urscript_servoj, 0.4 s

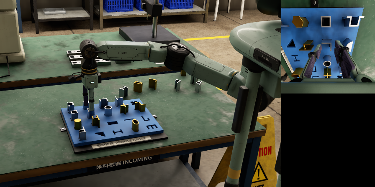R joints -34 103 -95 50 -77 95 -5, 567 578 74, 0 -1 -100, 100 -1 0, 40. Torso joints 621. Base. Camera -869 901 851, 84 -32 -44, -34 -94 4
servoj([-0.5960, 1.7937, -1.6592, 0.8799, -1.3477, 1.6534, -0.0866])
rq_move(170)
set_torso([0.621])
set_base([0.000, 0.000, 0.0000])

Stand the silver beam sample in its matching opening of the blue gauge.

servoj([-0.3748, 1.8215, -1.6439, 1.0351, -1.3164, 1.6394, 0.1619])
rq_move(149)
